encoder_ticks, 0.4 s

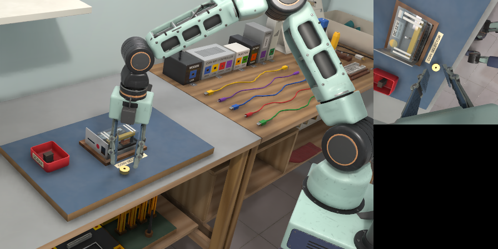R joints 21 42 50 97 -37 58 -70, 530 123 75, 1 0 -100, -93 -36 -1, 43. Torso joints 285. Camera 83 977 757, 29 -81 -50, -90 -41 15
2288,2523,2611,3154,1630,2708,1255,43,285

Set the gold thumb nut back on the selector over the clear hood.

2298,2539,2627,3159,1607,2706,1158,43,285
